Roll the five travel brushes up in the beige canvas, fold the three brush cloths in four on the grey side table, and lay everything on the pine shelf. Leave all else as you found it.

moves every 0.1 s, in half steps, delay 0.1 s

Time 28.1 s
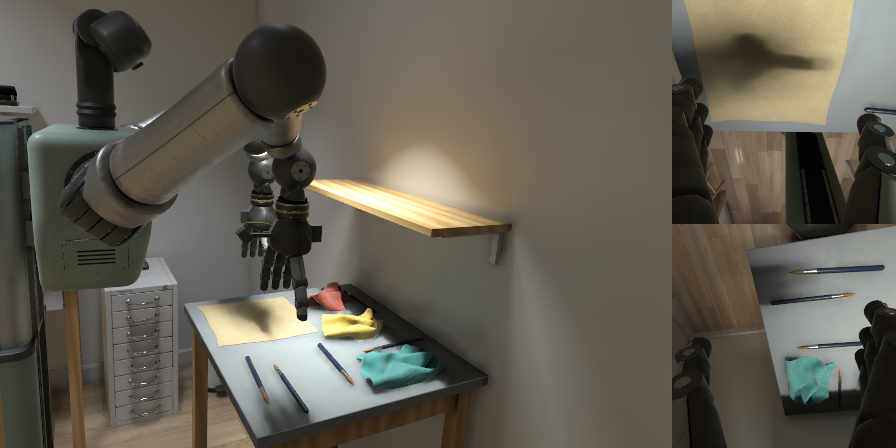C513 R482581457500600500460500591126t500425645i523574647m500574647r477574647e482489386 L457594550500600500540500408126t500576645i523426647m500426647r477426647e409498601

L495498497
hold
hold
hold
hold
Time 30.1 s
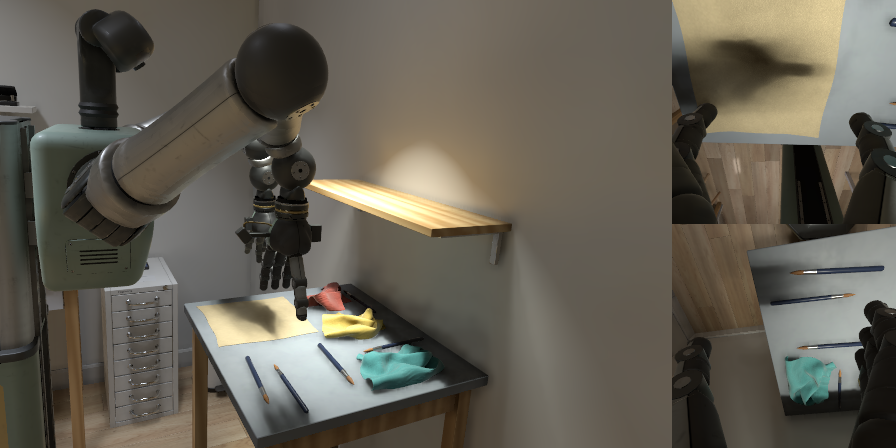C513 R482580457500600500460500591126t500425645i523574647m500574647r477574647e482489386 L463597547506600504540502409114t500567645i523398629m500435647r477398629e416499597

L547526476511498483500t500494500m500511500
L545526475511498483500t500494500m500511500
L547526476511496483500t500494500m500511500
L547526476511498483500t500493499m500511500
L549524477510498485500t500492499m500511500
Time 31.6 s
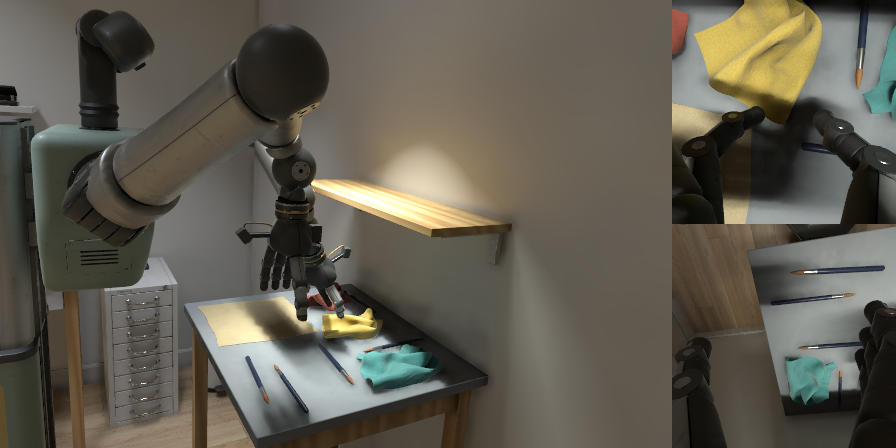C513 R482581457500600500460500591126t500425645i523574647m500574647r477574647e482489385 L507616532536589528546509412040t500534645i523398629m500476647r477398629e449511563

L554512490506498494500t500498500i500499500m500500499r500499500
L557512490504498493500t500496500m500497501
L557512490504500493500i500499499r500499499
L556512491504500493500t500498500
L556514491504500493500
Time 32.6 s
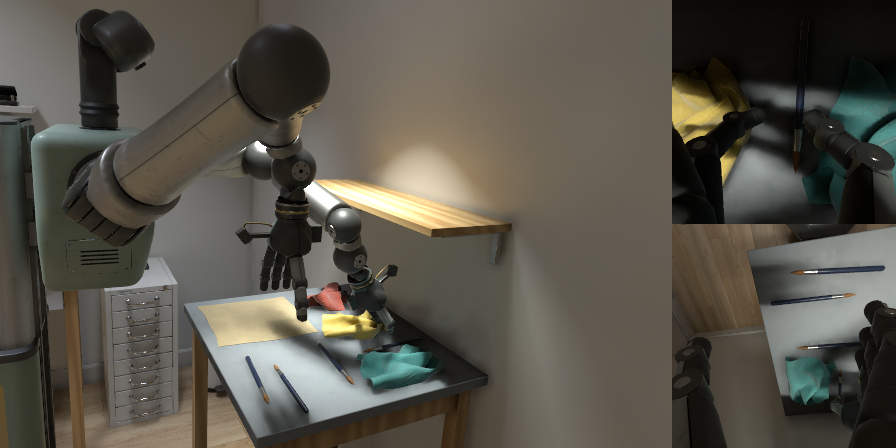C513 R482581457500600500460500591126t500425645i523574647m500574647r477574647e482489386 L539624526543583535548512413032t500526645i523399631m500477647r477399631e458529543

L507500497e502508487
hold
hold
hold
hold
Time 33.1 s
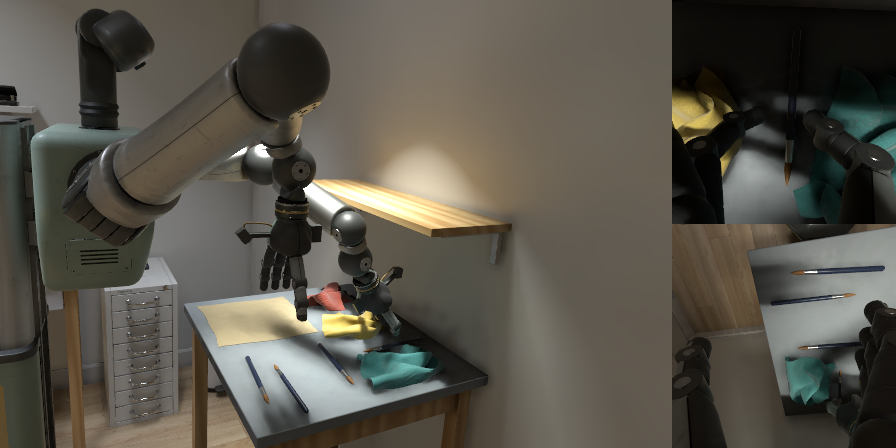C513 R482581457500600500460500591126t500425645i523574647m500574647r477574647e482489386 L541624526544582536548512413032t500526645i523399631m500477647r477399631e458531541

hold
L496498502
L495498504
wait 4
L500502500
L502506501
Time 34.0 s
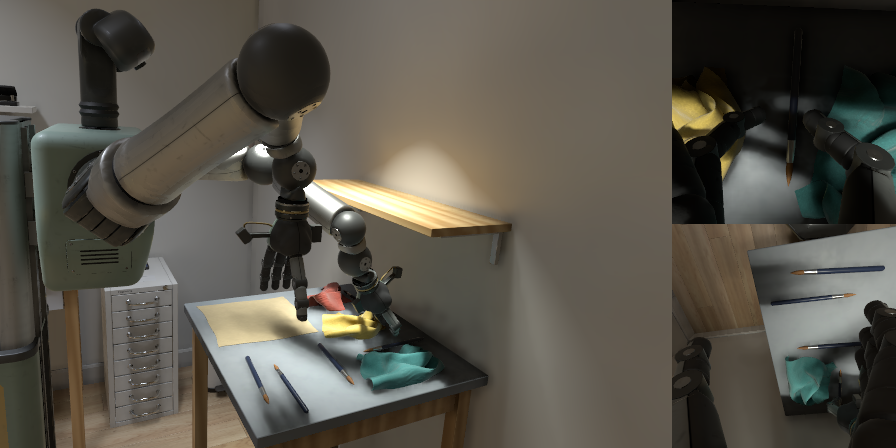C513 R482581457500600500460500591126t500425645i523574647m500574647r477574647e482489386 L541624526544582536548512413032t500526645i523399631m500477647r477399631e458531541

L503508502e502522497
L503508502e503524499
L502508504e501520498
L503506502e502514494
L503508502e501514491
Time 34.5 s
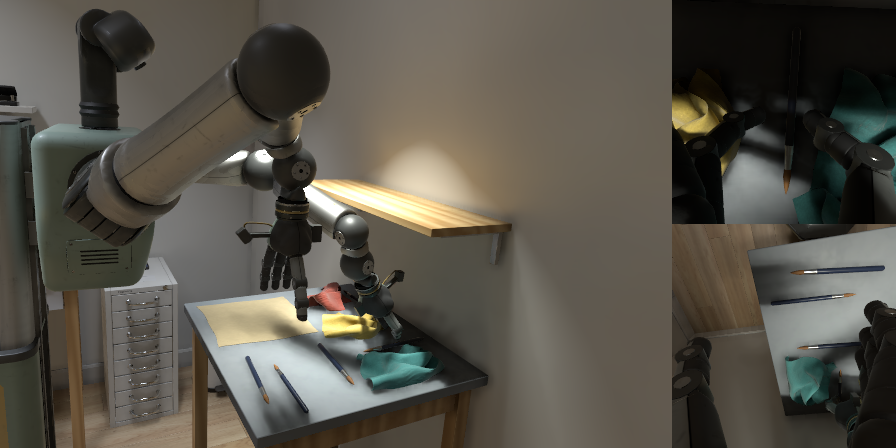C513 R482581457500600500460500591126t500425645i523574647m500574647r477574647e482489386 L543627527544582536548512413032t500526645i523399631m500477647r477399631e458535541

L503508502
L503506502
L503506502
L502508501e500518493
L503508502e498520499
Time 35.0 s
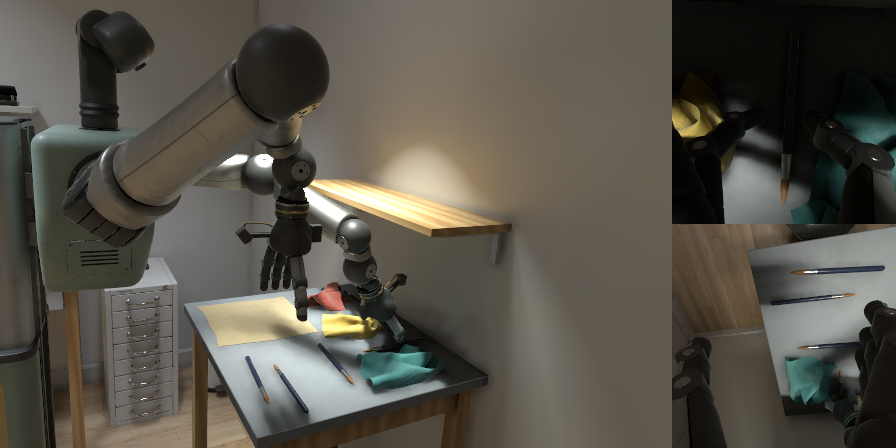C513 R482581457500600500460500591126t500425645i523574647m500574647r477574647e482489386 L544629527544582536548512413032t500526645i523399631m500477647r477399631e458537539

L502510504e498522499
L501510503
L499508502
L499508502
L499508502
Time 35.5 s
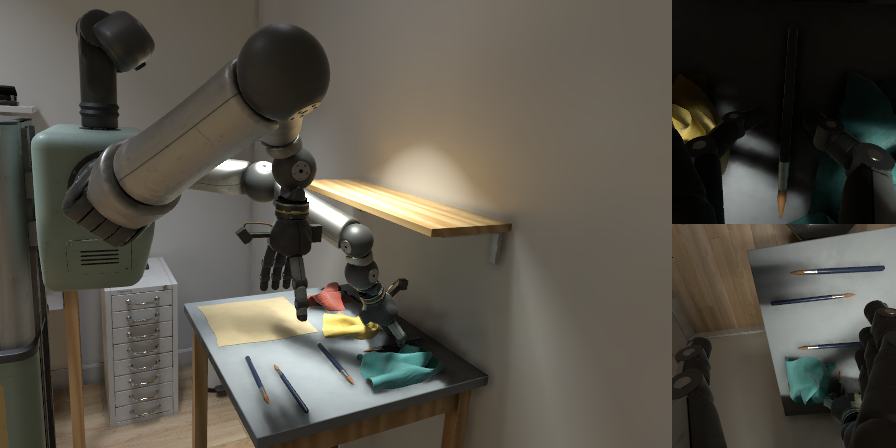C513 R482581457500600500460500591126t500425645i523574647m500574647r477574647e482489386 L546632527544582536548512413032t500526645i523399631m500477647r477399631e458541539

L497510501
L497510501
L497498501
hold
hold
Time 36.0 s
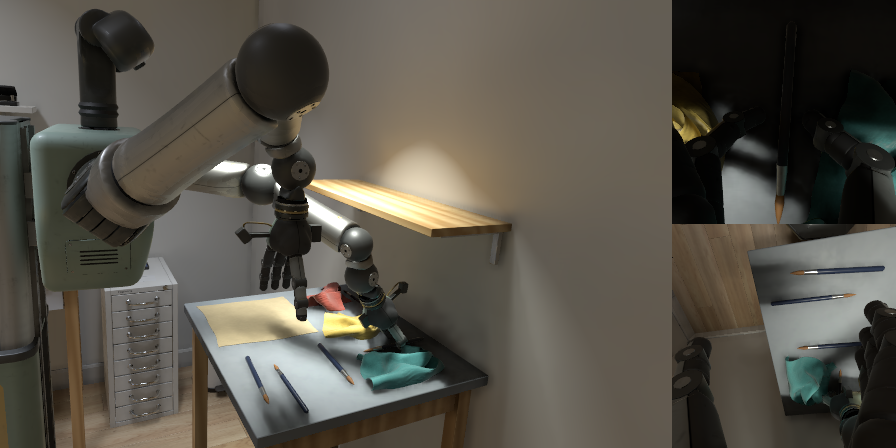C513 R482581457500600500460500591126t500425645i523574647m500574647r477574647e482489386 L546634527544582536548512413031t500526644i523399631m500477647r477399631e458543538

L496498502
hold
hold
L496498502498500499500i500498498m500501500r500498498
L496500502495500497500t500497501m500505500
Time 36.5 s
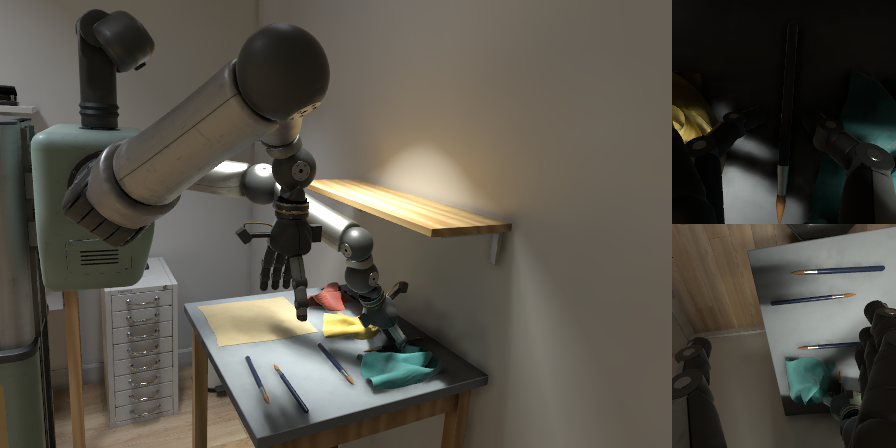C513 R482581457500600500460500591126t500425645i523574647m500574647r477574647e482489386 L546634527544582536548512413031t500526645i523399631m500477647r477399631e458543538

L496500502492500495500t500496500
L496500502492500495500t500496500i500498498m500505500r500498498
Lt500495500m500505500
Lt500495500m500505500
Lt500495500m500505500
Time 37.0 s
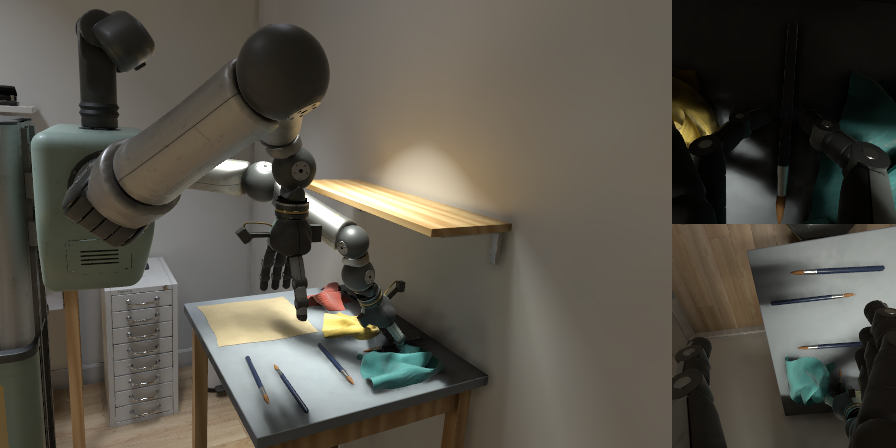C513 R482581457500600500460500591126t500425645i523574647m500574647r477574647e482489386 L546634528547583531549506413022t500522645i523400631m500482647r477399631e457542544

Lt500495500m500506500
Lt500495500m500505500
Lt500495500m500506500
Lt500495500m500506500
Lt500495500m500506500
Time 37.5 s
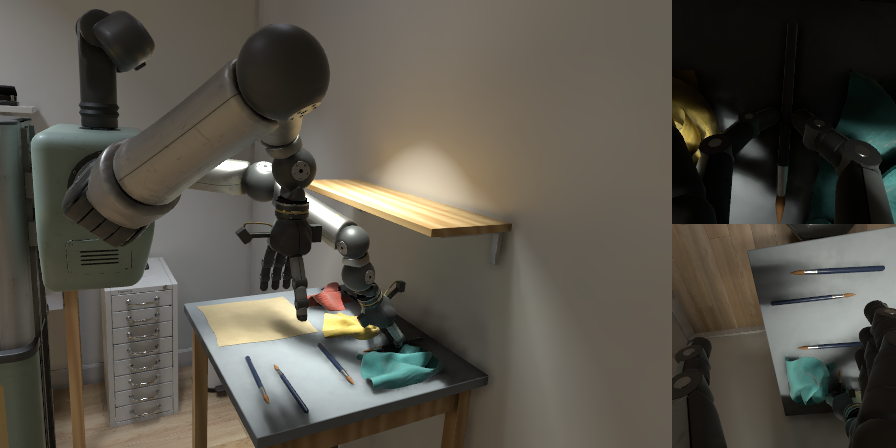C513 R482581457500600500460500591126t500425645i523574647m500574647r477574647e482489386 L546634527547583532549506413010t500516645i523400631m500489647r477399631e457542543

Lt500495500m500506500
Lt500499500m500503499
Lt500495498i500499499m500509496r500499499
Lt500493497i500501501m500511495r500501501
Li500502502r500503502
Li500503502r500503503
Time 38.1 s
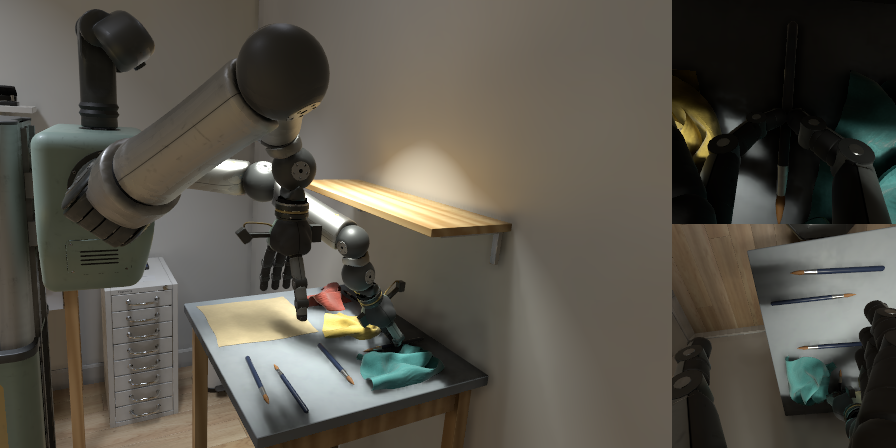C513 R482581457500600500460500591126t500425645i523574647m500574647r477574647e482489386 L546634528547583532549506413000t500511645i523401632m500495646r477400632e457542543

hold
Lt500496499m500507497
Lt500501500i500498498m500500499r500499499
Lt500507500i500495496m500490500r500496497
Lt500510500i500494495m500486500r500495496
Lt500511501i500495496m500485501
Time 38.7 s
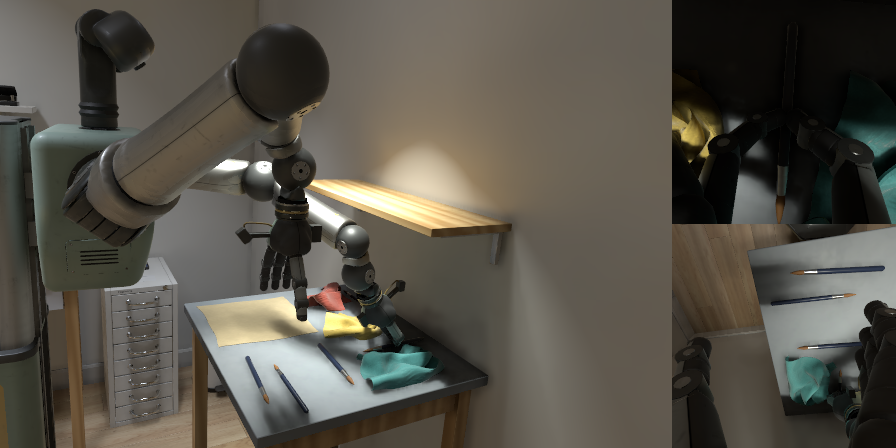C513 R482581457500600500460500591126t500425645i523574647m500574647r477574647e482489386 L546634528547583532549506413000t500511644i523402633m500495646r477401633e457542543

Lt500507501m500491501r500498498
hold
L497498501t500502500
Lr500497497
hold
hold
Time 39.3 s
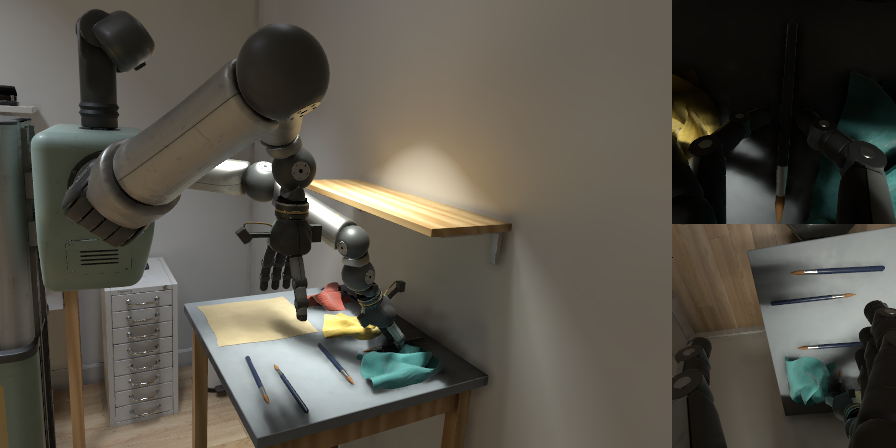C513 R482581457500600500460500591126t500425645i523574647m500574647r477574647e482489386 L546634527547583532549506413021t500520645i523397629m500481647r477399631e457542543

Lr500497497
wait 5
L497500501
L496504502t500500501
L496504502
L497498501
hold
hold
hold
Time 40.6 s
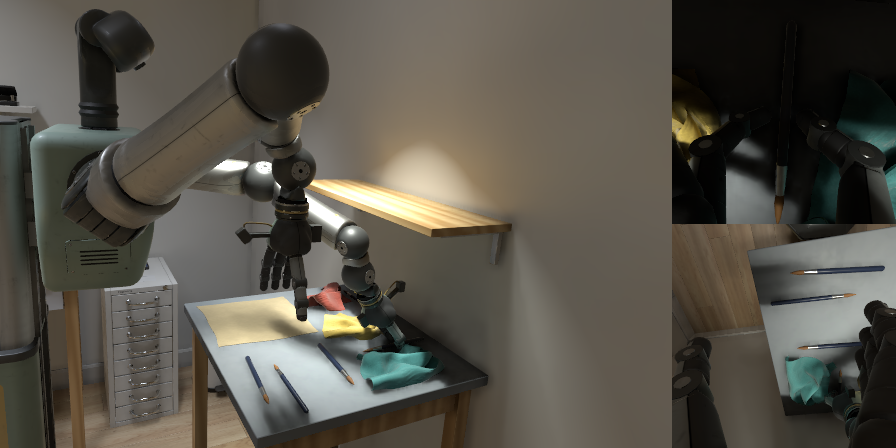C513 R482581457500600500460500591126t500425645i523574647m500574647r477574647e482489386 L546634527547583531549506413021t500520645i523397629m500481647r477399631e457542543

Lt500501500
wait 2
Ri500504499r500504499
Ri500512494r500512494
Ri500518490r500518490
Ri500519489r500519489
Ri500514491r500514491 Lt500501500
Ri500511492r500511492
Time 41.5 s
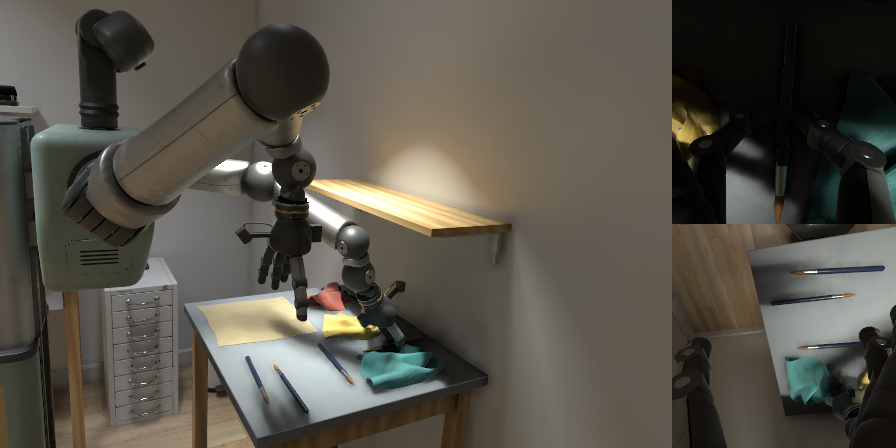C513 R482581457500600500460500591126t500425645i523593637m500574647r477593637e482489386 L546634527547583532549506413021t500520645i523397629m500481647r477399631e457542543

Ri500508493r500508493
hold
Rt500501500m500499500
R495502504500494500500t500505500m500496500
R493508507500488500500t500508500m500492500
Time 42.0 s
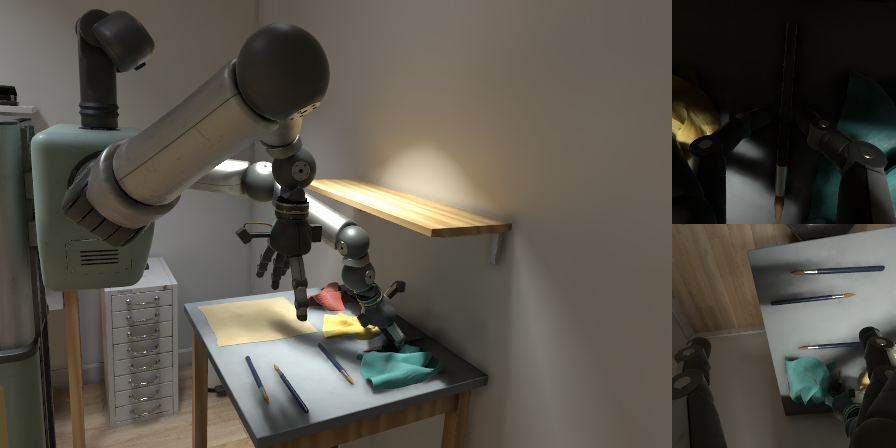C513 R482581457500600500459500591126t500425645i523602629m500573647r477602629e482489386 L546634527547583532549506413021t500520645i523397629m500481647r477399631e457542543

R491516511500482500500t500510500m500490500
R490520512500476500500t500511500m500490500
R488522514500474500500t500509500m500490500
R488520514500474500500t500508500m500489500
R488520514500474500500t500506499m500489499
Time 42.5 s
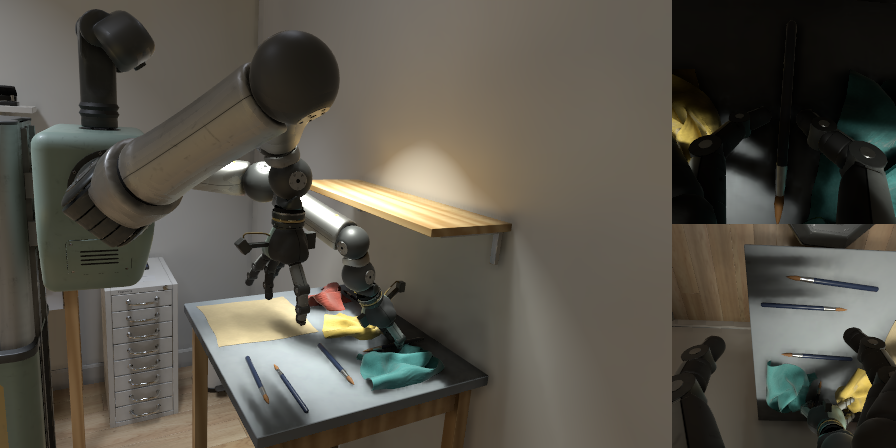C513 R480586460500600500442500581102t500439646i523602629m500559647r477602629e485490390 L546634527547583532549506413021t500520645i523397629m500481647r477399631e457542543

R488520514501474498500t500506499m500489499
R487522516500474500500t500506499m500489498
R488522514500474500500t500507500m500489494e511500527
R490520515500474500500t500508500m500489490
R488520514500474500500t500509499m500489486
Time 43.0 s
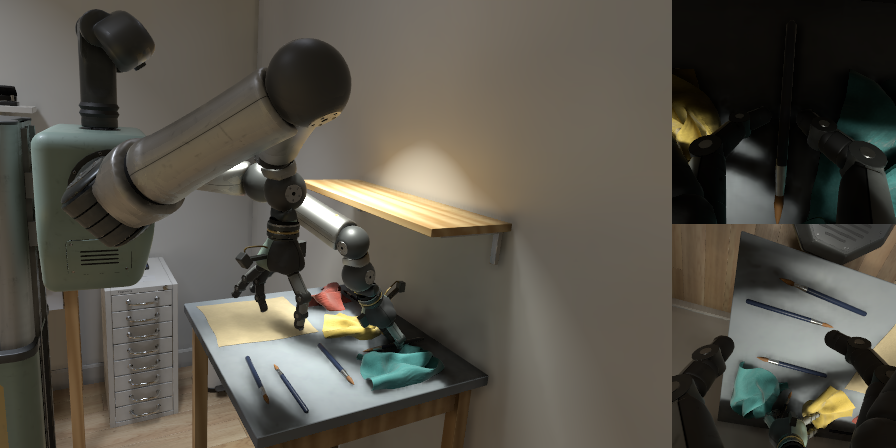C513 R478592464500600500424500564076t500447645i523602629m500541643r477602629e488491396 L546634527547583532549506413021t500520645i523397629m500481647r477399631e457542543

R488522514500474500500t500509496m500490489
R488522514501476498500t500509493m500490494
R488522514500474500500t500509491m500490498
R488520514500474500500t500510488m500489500
R488520514500474500500t500510490m500495500
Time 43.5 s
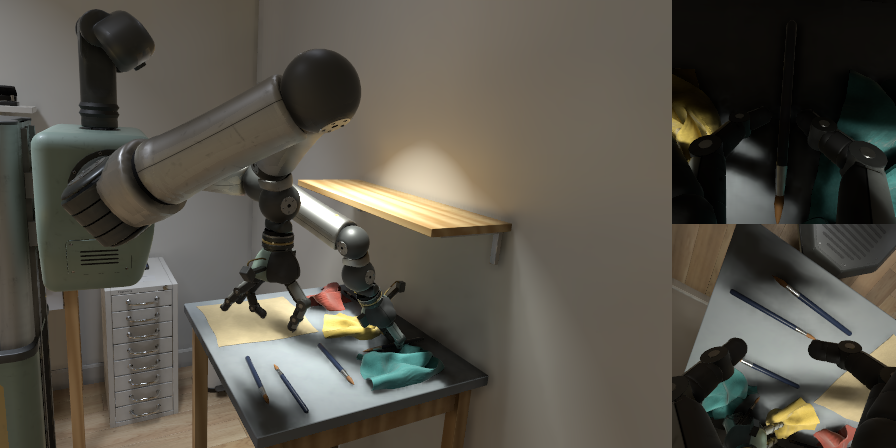C513 R476598467500600500410500544047t500461638i523602629m500525631r477602629e492492404 L546634527547583532549506413021t500520645i523397629m500481647r477399631e457542543

R488520514500474500500t500509493m500495500
R488520514500474500500t500508497
R488520514500476500500t500507499
R488522514501476498500t500506500e510510528
R490522512500474500500t500507500e508506527
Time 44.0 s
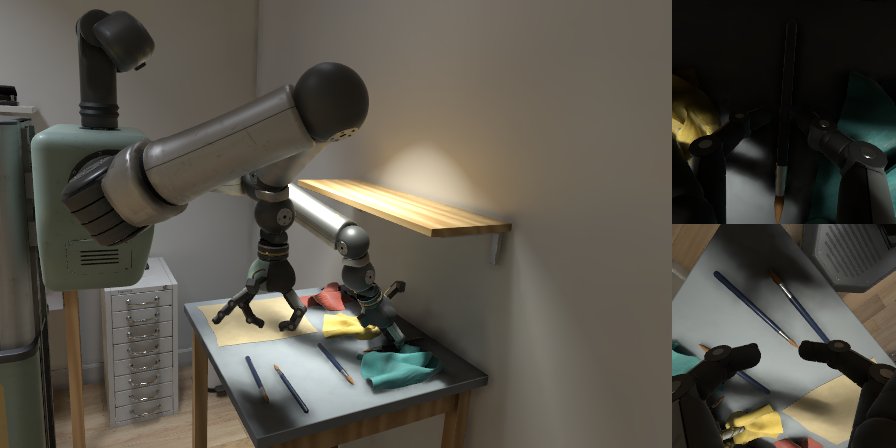C513 R473604471500600500402500521028t500473629i523602629m500519631r477602629e495495411 L546634527547583532549506413021t500520645i523397629m500481647r477399631e457542543

R488522514500474500500t500505500
R490520515500474500500t500502500
R488522514500474500500t500500499i500499501m500497498r500499501
R488524514500474500500t500499500i500501500m500500499r500501500
R487528516501474498500t500501500m500501500
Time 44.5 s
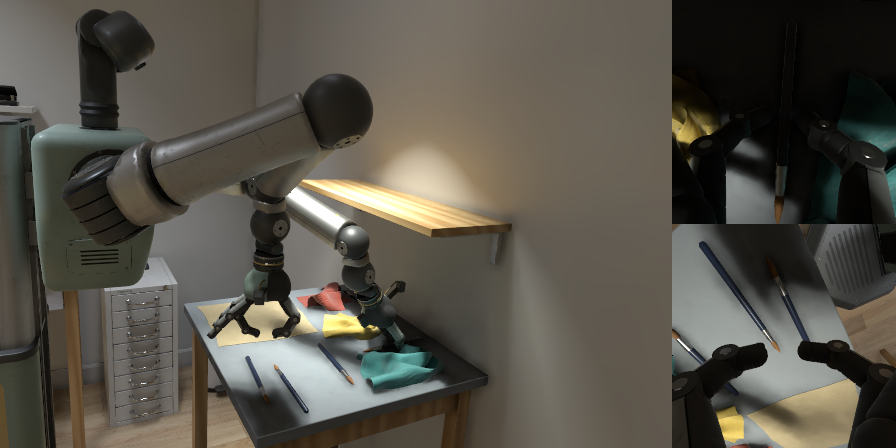C513 R471611474500600500400500496023t500478629i523602629m500518630r477602629e498498419 L546634527547583532549506413021t500520645i523397629m500481647r477399631e457542543

R486534517500474500500t500502500
R485542516500474500500t500502500m500501501
R486546517500476500500
R486546517500476500500e510532540
R485544516500478500500e508530539
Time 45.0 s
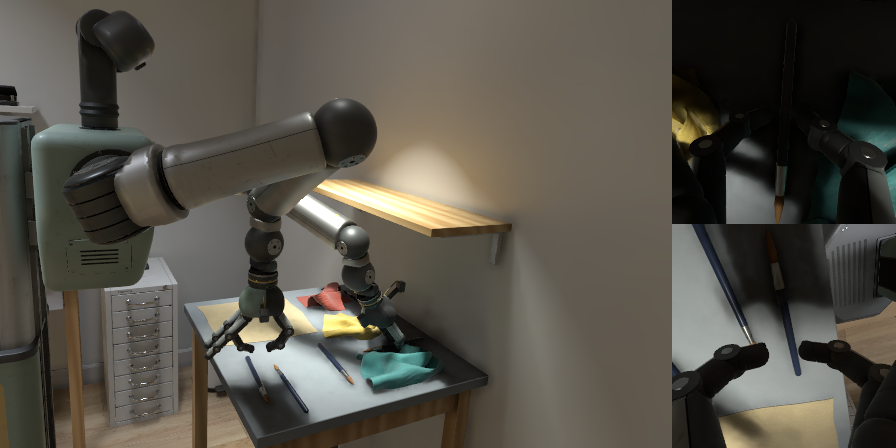C513 R468622479500600499404500472023t500479629i523603629m500519631r477603629e501505430 L546634527547583532549506413021t500520645i523397629m500481647r477399631e457542543

R487534513503484499500e505528529
R490528508501488498500
R495514504500494500500
R496504502
hold
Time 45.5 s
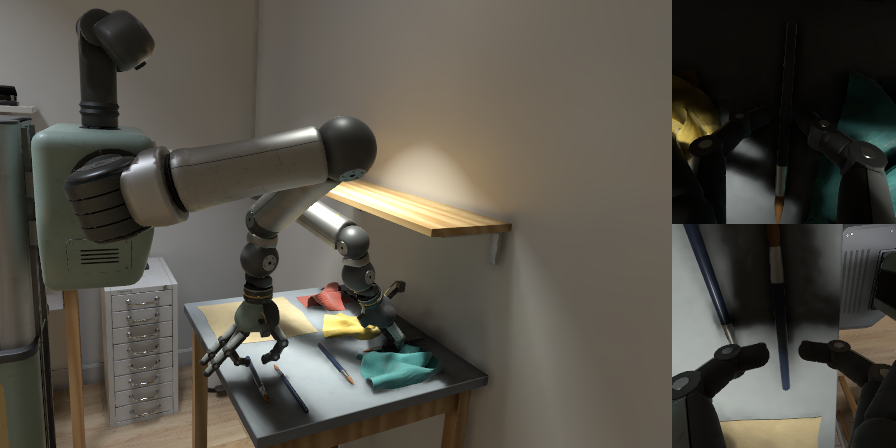C513 R466629481500600500408500461022t500479629i523603629m500519631r477603629e502511437 L546634527547583532549506413021t500520645i523397629m500481647r477399631e457542543

hold
hold
hold
Lt500500501
R496496502
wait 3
R499500502
R500506500 Lt500501500
